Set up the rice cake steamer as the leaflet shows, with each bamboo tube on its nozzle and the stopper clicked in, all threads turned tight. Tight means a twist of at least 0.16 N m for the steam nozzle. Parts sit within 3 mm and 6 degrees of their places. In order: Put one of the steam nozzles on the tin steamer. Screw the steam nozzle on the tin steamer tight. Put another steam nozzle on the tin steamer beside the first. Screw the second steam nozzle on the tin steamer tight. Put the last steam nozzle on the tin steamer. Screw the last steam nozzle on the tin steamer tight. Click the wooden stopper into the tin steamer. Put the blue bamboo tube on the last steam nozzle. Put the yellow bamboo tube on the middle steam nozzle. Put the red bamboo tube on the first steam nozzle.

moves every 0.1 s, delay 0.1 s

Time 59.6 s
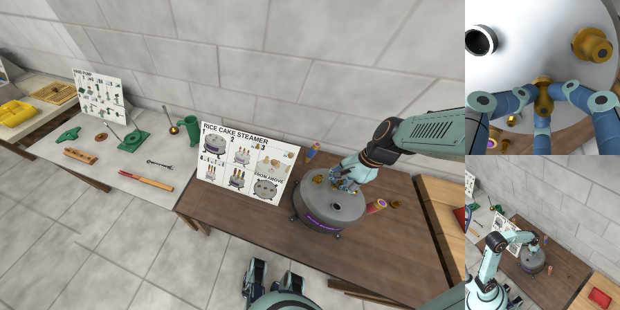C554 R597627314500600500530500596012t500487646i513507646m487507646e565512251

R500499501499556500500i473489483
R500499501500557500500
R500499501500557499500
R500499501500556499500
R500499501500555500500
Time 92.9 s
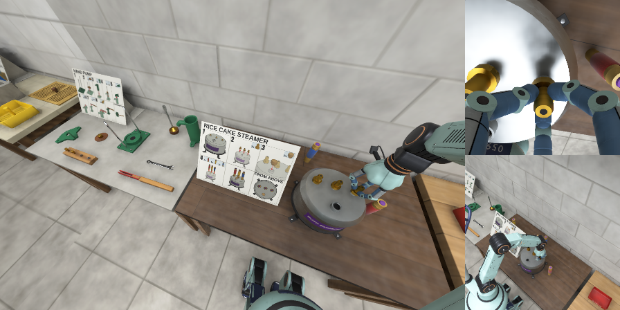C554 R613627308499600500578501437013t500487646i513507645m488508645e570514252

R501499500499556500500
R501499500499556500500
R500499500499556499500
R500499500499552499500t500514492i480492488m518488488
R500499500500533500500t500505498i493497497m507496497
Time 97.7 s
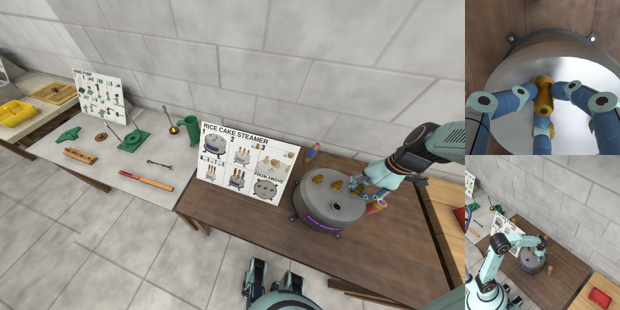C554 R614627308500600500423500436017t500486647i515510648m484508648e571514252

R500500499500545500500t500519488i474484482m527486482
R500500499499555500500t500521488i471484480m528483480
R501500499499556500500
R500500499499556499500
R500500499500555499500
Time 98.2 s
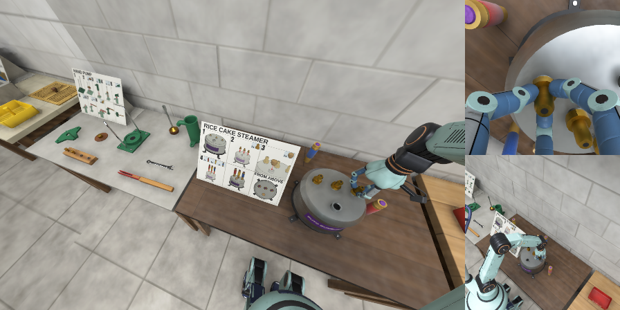C554 R614627308499600500401499516016t500487646i517507647m486511647e571514252

R500500499500556500500
R499500499499556500500
R499500499499556500500
R499500499499556499500
R499500499499557500500
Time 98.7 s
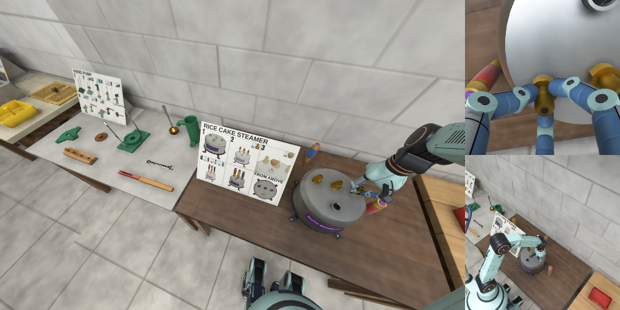C554 R614627308499600501464499593016t500487646i517506647m487511647e570514251

R498500500499556500500
R498500500499556500500
R499500500499556500500
R499500501499557500500
R499500501499556500500
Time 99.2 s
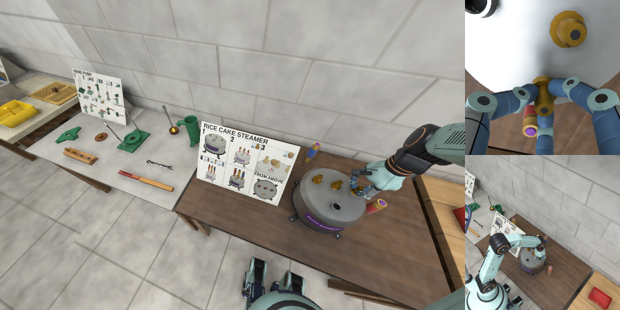C554 R614628308500600501563499578016t500487646i517506647m487511647e570514251

R499500501499556501500
R499500502499555501500
R500500502499556500500
R500500502499556500500
R500500502500556501500
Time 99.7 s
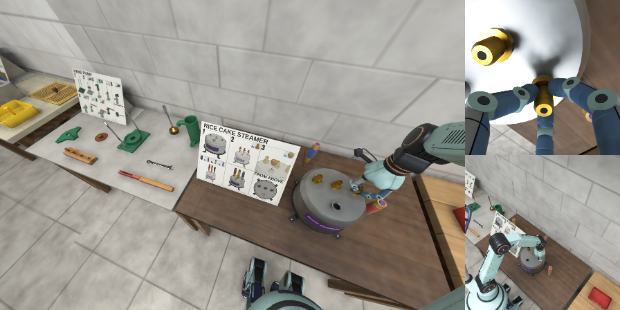C554 R613628308500600500599500485016t500487646i517506647m487511647e570514252

R501500502500556501500
R501500501500557500500
R501500501499556500500
R501500501500557501500
R502500501500556501500
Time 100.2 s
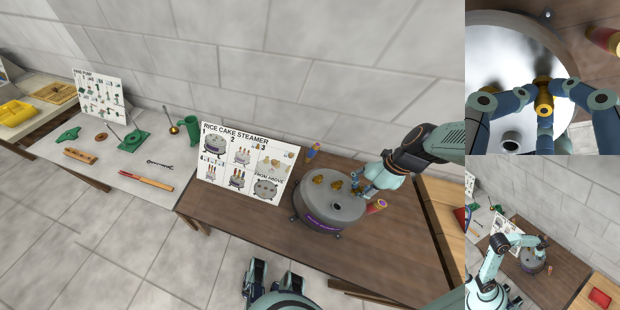C554 R613628308500600500535500406016t500487646i517506647m487511647e570514252

R502500501500555500500
R502500500500552500500i470487480
R502500500500533500500t500514492i477490486m519485486
R501500500500513500500t500502498i490498495m506493495
Rt500494500i500504499m496498499
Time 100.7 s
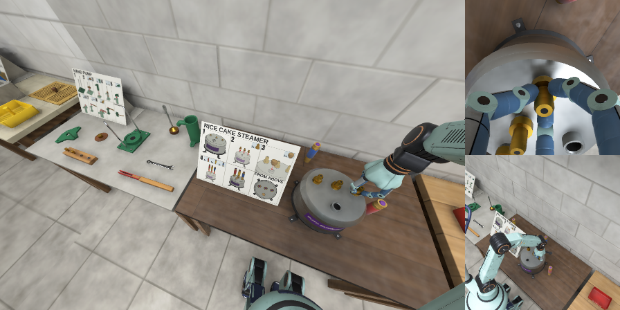C554 R614628308500600500458500409016t500487646i517506647m487511647e571514252

Rt500492500i501505499m495499499
Rt500493501i502505500m495499500
Rt500496501
Rt500500501i501501500m499500500
Rt500501500
Ri500499500
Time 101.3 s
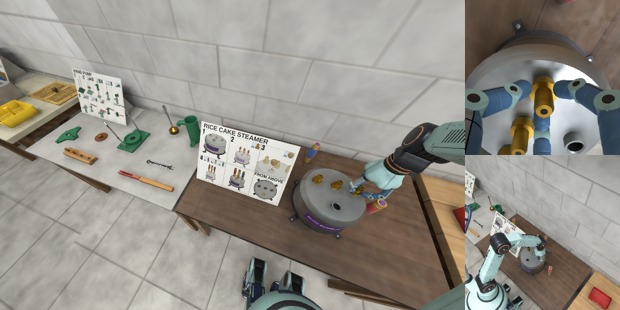C554 R614628308500600500456500410025t500479647i518511646m482510646e571514252

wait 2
R500500500500479500500t500492500i506504500m494504500
R500500500501458501500i506504500
R500500500501450501500
R500500500500449500500t500498500
R500500500500450500500
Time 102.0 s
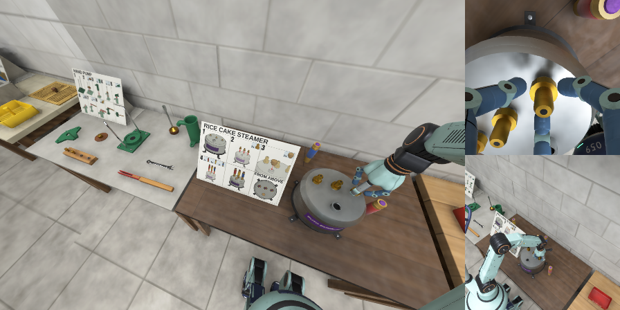C554 R614628308499600500504500400038t500472647i523513647m477513646e571514252

R500500500501450500500
R500500499501450500500
R500500499501449500500
R500500500500450500500
R500500500500450500500
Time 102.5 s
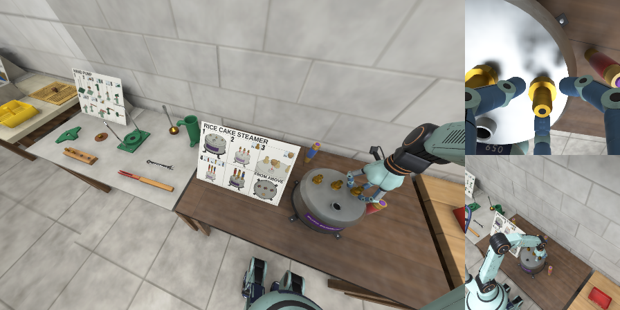C554 R614628308500600500583501445039t500472647i524514647m476513646e571514252

R500500500500450500500
R500500500501449500500
R500500500501450501500
R500500500500450500500
R500500500500450500500
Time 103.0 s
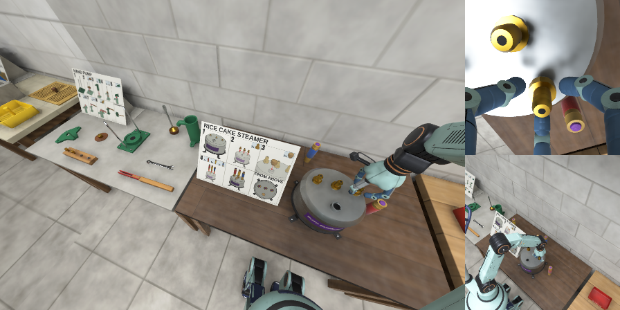C554 R613628308500600501596500526039t500472647i524514647m476514646e571514252

R500501500500452500500
R500504499500471500500
R500508499500490500500t500505500i496497500m504498500
R500508500
R500506500500500500500t500505500i496497500
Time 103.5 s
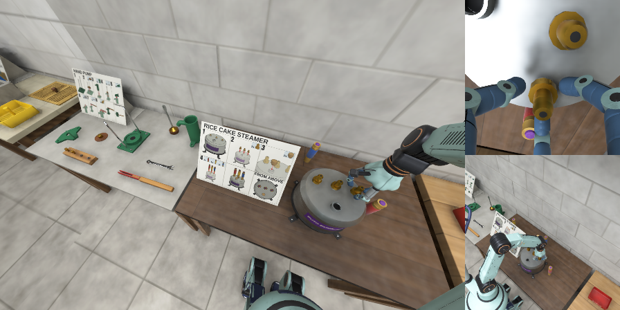C554 R613629308500600500555500584039t500472647i524514647m476513646e571514252

R500503500t500505500i495498500m504498500
Rt500505500i495498500m504498500
Rt500501500i495498500m504498500
R500500500500503500500t500506497i493496496m506496497
R500501500500521500500t500518491i478487487m521488488
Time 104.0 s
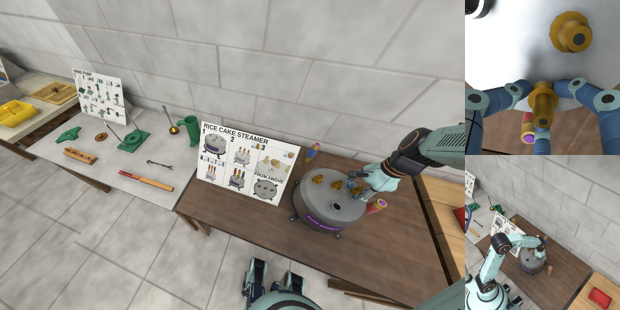C554 R614631308500600500554500584028t500478647i519511647m481511647e572515253

R500501500500539500500t500529483i467481474m532481475
R500500500500547500500t500531481i464480471m535480472
R500499501499549500500i464480471
R500499501499550500500
R500499501500549500500t500529482
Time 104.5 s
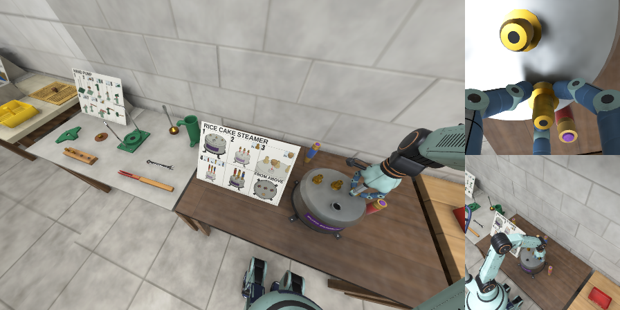C554 R613631308499600500591500541023t500481646i517510646m483509645e572515253

R500499501500549499500
R500499501499550500500
R500499501500549500500
R501499500500549500500
R501498500499549500500
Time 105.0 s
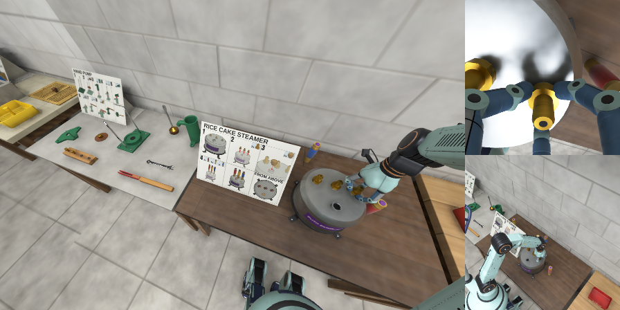C554 R613631308499600500583501444023t500481645i517511646m482509645e572515253

R501498500499549500500t500527484i467479474m533484476
R501499500500540500500i466480473m533482475
R501499500500531500500t500529483i463482471m533478473
R500498500499526500500t500528483i462486472m531475473
R500498500499523500500i461489472m529473473
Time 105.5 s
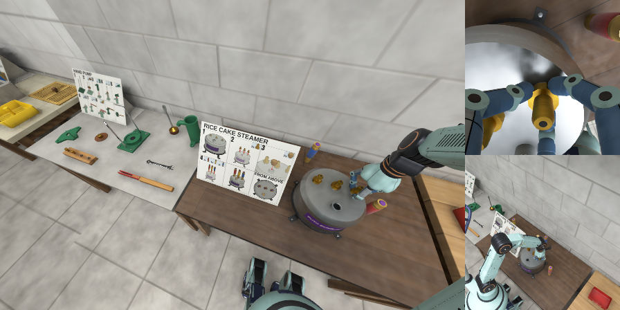C554 R613632308499600501519501402023t500482645i519503645m487515645e572515253

R501498500500515500500i460491472m527470473
R501498499i459493472m525468474
hold
Ri458495472m525467473
R500498499500502500500t501527484m525466472
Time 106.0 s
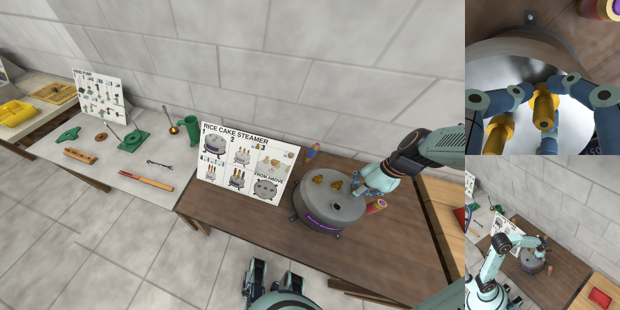C554 R613632308499600501497501400023t500482645i520502645m488517645e572515253

R500498499499512500500t501527484i458496472m525465472
R500498499499521500500
R500498500500516499500t501527483i457497472m524465471
hold
Rt501527483i457499472m524463471
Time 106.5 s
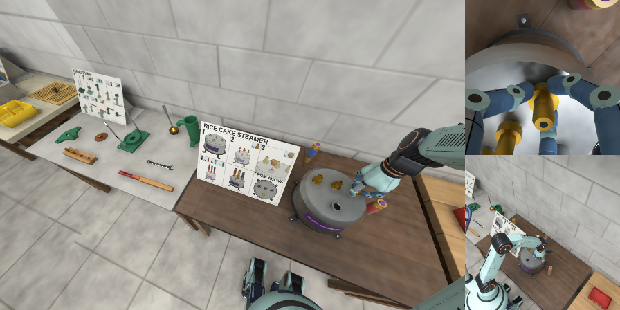C554 R613632308500600500477500403022t500482645i519502645m487516645e572515253

Rt501527483i457500472m523462470
Rt501527483i457501472m523461470
Rt502527483i456501472
R499497499t502527484i456502473m523460470
Rt502527483i456503472m522459469
Rt502527483i455504472
Rt502527484m522458469
Rt502527484
Rt502527483
Rt501515493i472496485m520476483
Rt500501500i499500500m501500500
Rt500498500i502501500m498501500
Rt500496500i503503500m496502500
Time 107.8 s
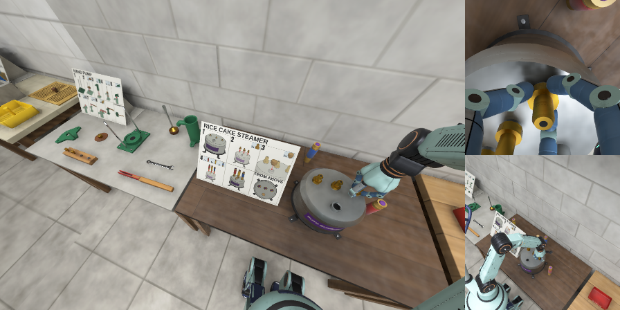C554 R613631308500600501477500403024t500481646i520502646m488516645e571515253

hold
hold
Rt500500499
hold
R500496500
R500488500
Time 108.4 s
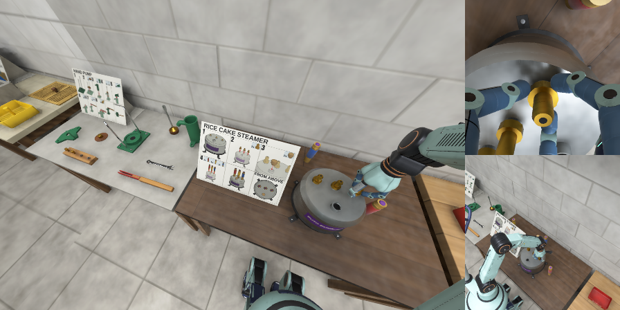C554 R613631308500600500476500403031t500477645i523505646m484518645e571515253

R499476502500499500500t500492501i506508500m491501500
R497463507501498500500t500491502i506509501m489500501
R491461519505489498500t500491501i505509501m490499501
R482471534510475494500i502506501
R477485543513464489500t500498500m497499500
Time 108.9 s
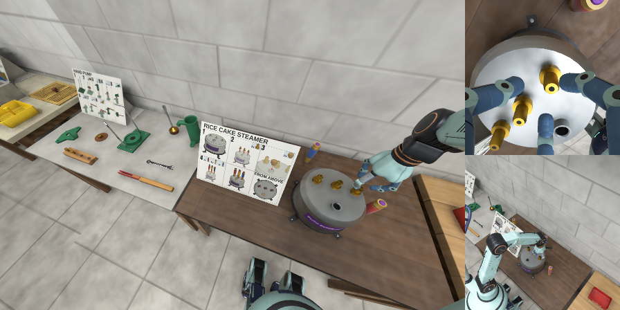C554 R612617312501600504483504402046t500469646i528513646m475518646e567511248

R477497544514458487500m498499500
R478507542511456486500
R478512542507455485500
R478516543503454486500
R477518544500453486500
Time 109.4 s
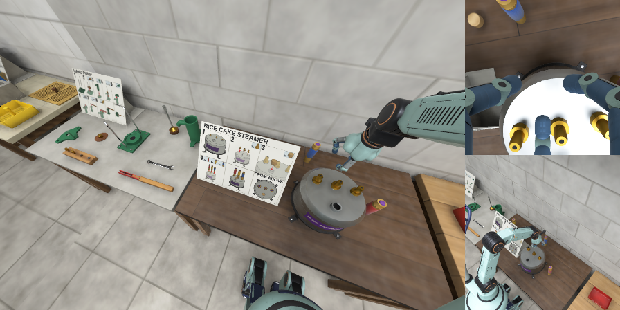C554 R601614333512596526550517415049t500467646i528516647m472517646e562511249

R477520544499453486500
R478521543498454486500
R478523541498454486500
R479525541498454486500
R480526541497453487500
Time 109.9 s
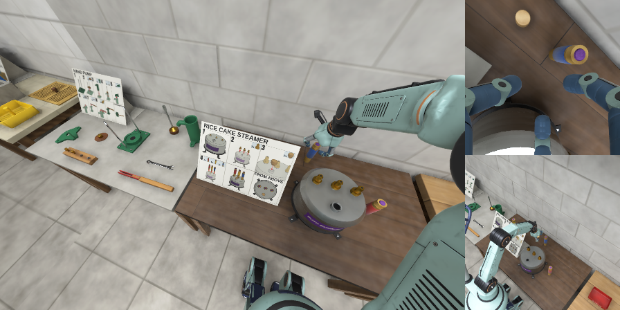C554 R588625359510594534599493492049t500467646i529516647m471517646e563520266

R482528539496454489500
R484532537495454492500
R488534534495456494500
R493538529497460497500
R497542524499467499500
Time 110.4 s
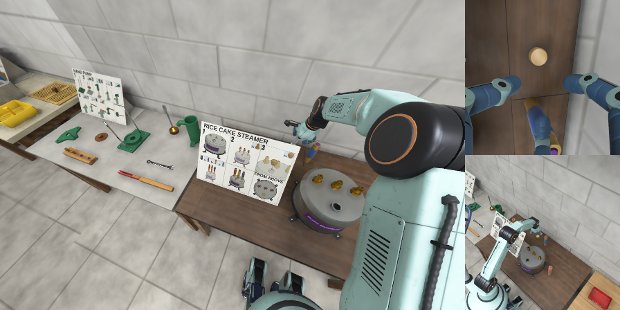C554 R579639377501595531574479564049t500467646i529516647m471517646e564539286

R501539516500477500500
R503529509500488500500
R503515503501496500500
R501506500501499500500
hold
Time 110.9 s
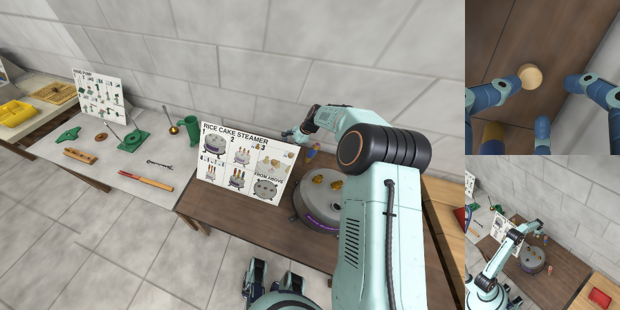C554 R579658387490596526539480590049t500467646i529516647m471517646e567557295

hold
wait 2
R501500500
R501502500
hold
hold
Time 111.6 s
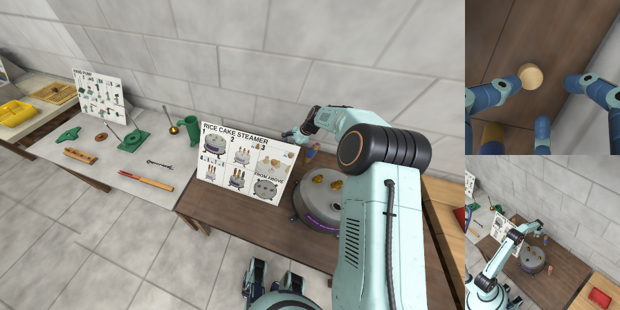C554 R579659387490596526539479590049t500467646i529516647m471517646e568557295

hold
R498512499
R497523497500500499500
R498522498
R499516499
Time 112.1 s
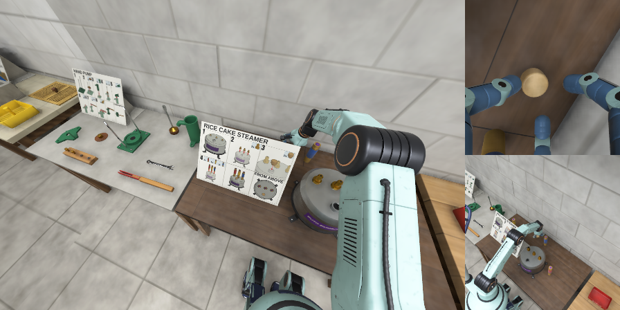C554 R578663386490596526539480590049t500467646i529516647m471517646e568559297

R500513500
R500512500t500504500i495498500m504498500
R500509501
R500507500t500504500i495498500m504498500
R500503500t500504500i495497500m504498500
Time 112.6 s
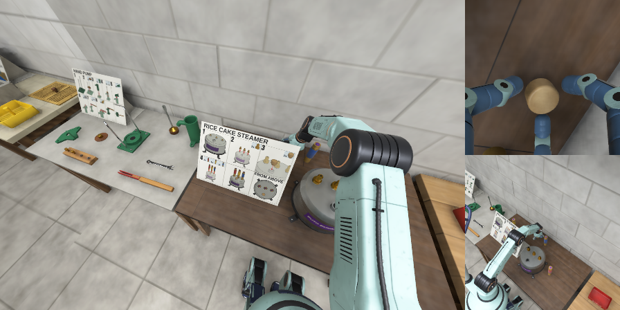C554 R578671386491596526539479590044t500470646i526515647m474515646e568563298

R500501500t500504500i495497500m504498500
Rt500504500i495497500m504498500
Rt500504500i495497499m504498500
Rt500504500i495497499m504498500
Rt500501500i499499499m500499500
